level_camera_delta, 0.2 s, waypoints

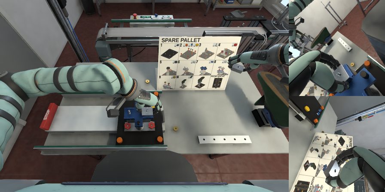R 375 372 371, 19 91 36, -87 -1 50, 36, tips 12 16 104, 19 65 105, 6 64 105. L 13 420 203, 0 100 0, -100 0 -4, 35, tips 13 -12 105, 20 -60 106, 6 -60 105. Base. Head 0 54. Camera 654, 0 84 54, 100 0 0

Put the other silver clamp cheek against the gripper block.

R500500500500500500485t500511498i500497500m499492498 L500500500500499500501t500501500i500499500m500499500 B500500500
